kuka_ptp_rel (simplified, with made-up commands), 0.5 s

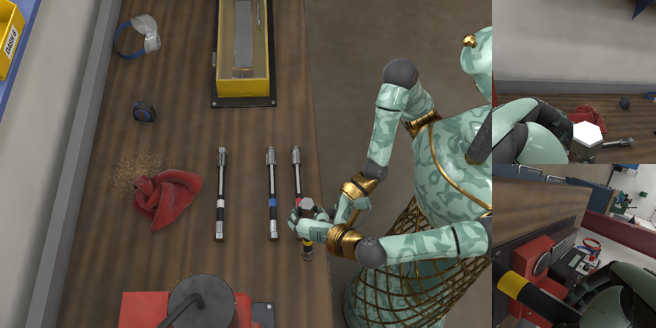R joints 157 0 40 125 33 39 -109, 448 -10 231, 84 -30 -45, 32 95 -3, 16, tips 14 22 104, 19 51 105, 4 51 105. L joints 150 8 19 77 42 -47 -8, 460 -11 329, -26 -76 -60, -96 27 8, 23, tips 13 -20 104, 17 -55 105, 4 -56 105. Torso joints 736. Camera 713 427 1282, -15 -52 -84, -94 34 -4

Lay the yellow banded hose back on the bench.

R: PTP_REL {A1 -0.06, A2 0.00, A3 -0.02, A4 -0.08, A5 -0.02, A6 -0.03, A7 -0.03}
R: GRIP(0.0)
R: SET_thumb({thumb_x 3.1, thumb_y 19.5, thumb_z -13.2})
R: SET_index({index_x -1.0, index_y -14.0, index_z -7.8})
R: SET_middle({middle_x 0.4, middle_y -6.6, middle_z -3.2})
L: PTP_REL {A1 -0.01, A2 0.77, A3 0.54, A4 1.72, A5 0.25, A6 1.81, A7 -1.86}
L: GRIP(6.5)
L: SET_thumb({thumb_x 2.9, thumb_y -20.6, thumb_z -11.5})
L: SET_index({index_x -1.0, index_y 14.2, index_z -7.2})
L: SET_middle({middle_x 0.3, middle_y 6.8, middle_z -2.2})
